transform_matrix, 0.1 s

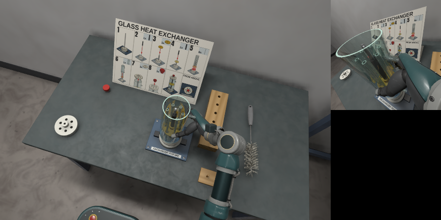R 534 -207 178, -22 79 -57, 97 25 -2, 86, tips 15 -1 124, 20 104 125, 3 98 126, -13 96 122, -28 96 106. Base. Camera 205 -235 918, 45 9 -89, 28 -96 4
matrix: -0.124 0.969 -0.215 0.534 0.554 0.248 0.795 -0.207 0.823 -0.021 -0.567 0.178; gripper: 0.086; thumb: 0.015 -0.001 0.124; index: 0.020 0.104 0.125; middle: 0.003 0.098 0.126; ring: -0.013 0.096 0.122; little: -0.028 0.096 0.106
base: 0.000 0.000 0.000

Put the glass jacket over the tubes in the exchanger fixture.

matrix: -0.124 0.969 -0.214 0.535 0.555 0.247 0.795 -0.207 0.823 -0.020 -0.568 0.152; gripper: 0.072; thumb: 0.020 0.036 0.121; index: 0.020 0.091 0.128; middle: 0.004 0.088 0.126; ring: -0.013 0.097 0.122; little: -0.028 0.097 0.106
